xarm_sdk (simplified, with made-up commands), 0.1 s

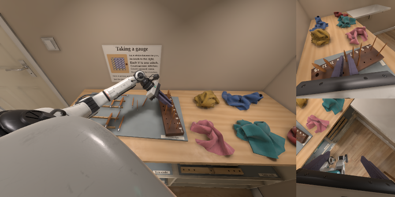R 274 -280 331, 15 3 -99, -29 -95 -8, 128. L 561 261 99, 35 -68 -64, -89 -46 0, 18. Base. Head 42 41. Camera 132 57 544, 56 51 -66, 67 -74 0
right.set_servo_cartesian([273.8, -279.9, 331.0, -175.5, -7.4, -17.7])
right.set_gripper_position(850)
left.set_servo_cartesian([560.9, 260.8, 99.4, 180.0, -50.0, -62.3])
left.set_gripper_position(118)
base.move(0.0, 0.0, 0.0)
head.move(42.4, 41.2)

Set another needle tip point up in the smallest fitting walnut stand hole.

left.set_servo_cartesian([557.0, 267.4, 105.9, 180.0, -49.9, -62.3])
head.move(42.3, 41.2)
